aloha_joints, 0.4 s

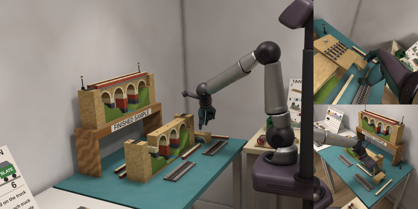R joints 3 8 -7 111 -44 51 103, 467 -164 114, 14 2 -99, 10 -100 0, 64, tips 15 7 124, 24 86 126, 6 86 126, -10 41 66, -21 40 59. Torso joints 530. Camera -161 1477 643, 46 -86 -23, -88 -46 -6
[0.045, 0.148, -0.125, 1.944, -0.760, 0.886, 1.805, 0.66, 0.015, 0.007, 0.124, 0.024, 0.086, 0.126, 0.006, 0.086, 0.126, -0.010, 0.041, 0.066, -0.021, 0.040, 0.059, 0.530]

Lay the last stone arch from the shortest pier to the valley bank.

[0.097, 0.313, -0.187, 1.844, -0.774, 0.811, 1.929, 0.66, 0.015, 0.008, 0.124, 0.024, 0.086, 0.126, 0.006, 0.086, 0.126, -0.010, 0.041, 0.066, -0.021, 0.040, 0.059, 0.530]
